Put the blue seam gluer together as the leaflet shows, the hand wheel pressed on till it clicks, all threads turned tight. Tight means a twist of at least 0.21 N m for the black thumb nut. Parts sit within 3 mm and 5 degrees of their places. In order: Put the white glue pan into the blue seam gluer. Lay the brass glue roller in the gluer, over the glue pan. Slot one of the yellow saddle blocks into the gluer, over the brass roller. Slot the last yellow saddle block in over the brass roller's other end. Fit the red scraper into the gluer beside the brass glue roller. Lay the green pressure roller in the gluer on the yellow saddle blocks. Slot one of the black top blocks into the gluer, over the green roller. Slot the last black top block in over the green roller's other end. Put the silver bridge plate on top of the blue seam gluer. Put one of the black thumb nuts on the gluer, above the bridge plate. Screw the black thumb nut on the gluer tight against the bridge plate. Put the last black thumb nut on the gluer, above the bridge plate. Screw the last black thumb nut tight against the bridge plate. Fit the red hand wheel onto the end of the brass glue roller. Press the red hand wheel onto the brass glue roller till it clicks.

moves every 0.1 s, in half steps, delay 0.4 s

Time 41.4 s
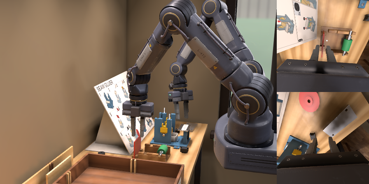C512 R554622673509598481590500543035e585496673 L501617591500600500596500472021e530502543

L502510499
hold
hold
L500498497500500500478
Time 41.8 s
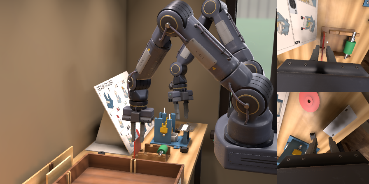C512 R554622673509598481590500543035e585496673 L501622591499600500596501473021e529504546

hold
L502500499
hold
hold
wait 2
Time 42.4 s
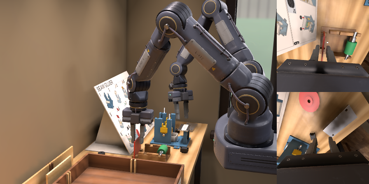C512 R554622673509598481590500543035e585496673 L501623591500600500596500473021e528505546

hold
L502482499
L502462499
L504432502
L507410507
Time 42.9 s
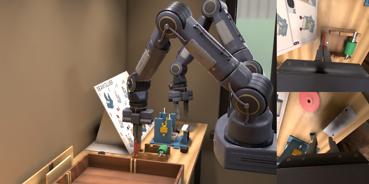C512 R554622673509598481590500543035e585496673 L501623591500600500596500473002e528505546

L515404524
L524412544
L534430564
L541448579
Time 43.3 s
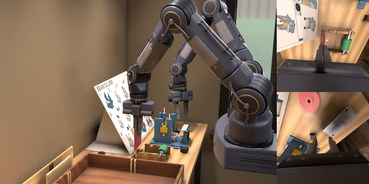C512 R554622673509598481590500543035e585496673 L501612591500600500596500473002e531501543

L547466590
L548480591
L548488596
L549492593
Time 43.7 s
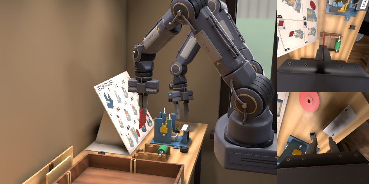C512 R554622673509598481590500543035e585496673 L507595603500600500596500472002e539495543

L547498590
L543504582
L529514555
L515518524
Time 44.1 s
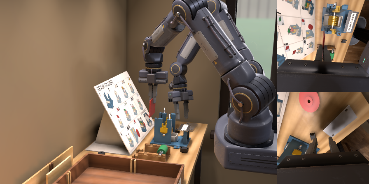C512 R554622673509598481590500543035e585496673 L517590624500600499596500473002e541496556

L505512507
hold
L500500497
hold
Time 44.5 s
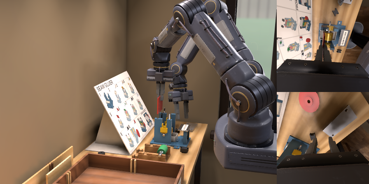C512 R554622673509598481590500543035e585496673 L525593639500600499596500473002e543501570

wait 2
L500500497503500500500
L499502496506498498500
L501504494506498498500
L502504496504500499500
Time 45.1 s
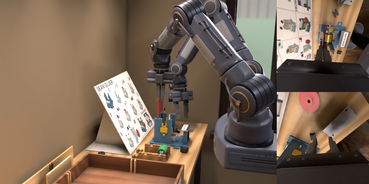C512 R554622673509598481590500543035e585496673 L525594640500600500596500473002e543501571

L500506497
L500506497502500499500
L500506497
L502506499
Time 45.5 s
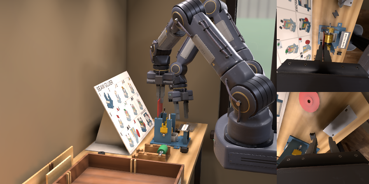C512 R554622673509598481590500543035e585496673 L525595639501600503596500473002e542501569

L502502496
L501500494
L499502496
L500504497498500501500
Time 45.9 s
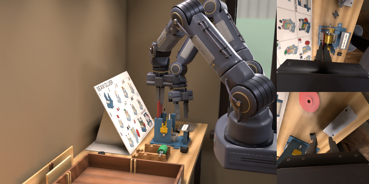C512 R554622673509598481590500543035e585496673 L525596639501600504596500473002e542502569

L502506499497500502500
L502508499497500502500
L502510499494500502500
L502514499494500502500
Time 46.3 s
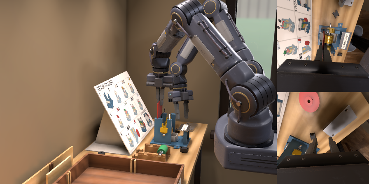C512 R554622673509598481590500543035e585496673 L525597639501600504596500473002e541502569

L502524499
L502532499498500501500
L502540499
L500544497
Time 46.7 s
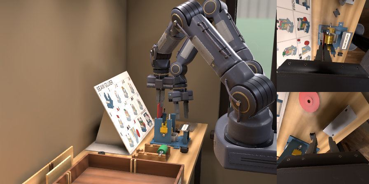C512 R554622673509598481590500543035e585496673 L525600639500600500596500473002e542503572

L500542497
L500538497
L500528497
L500516497
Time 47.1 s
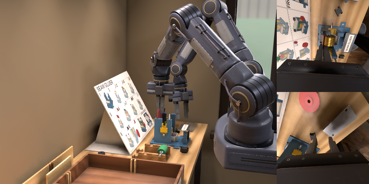C512 R554622673509598481590500543035e585496673 L525608640499600499596500473002e541506575

hold
L502502499
hold
hold
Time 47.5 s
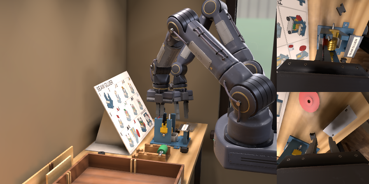C512 R554622673509598481590500543035e585496673 L525615640500600499596500473002e539510578

L500498497500498500511
hold
hold
hold
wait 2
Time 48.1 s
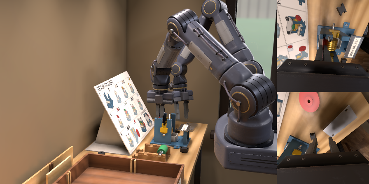C512 R554622673509598481590500543035e585496673 L525616640500600499596500473002e539510578

L502490499
L502474499
L507454490500494500500
L519436474500484500500
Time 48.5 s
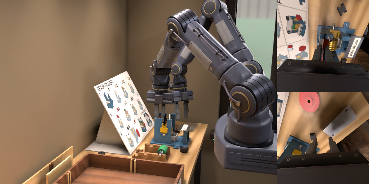C512 R554622673509598481590500543035e585496673 L525616639500600499596500474013e539510578

L534444451500468500540
L549470428501450502540
L557498415501440502540
L557512408500434500540
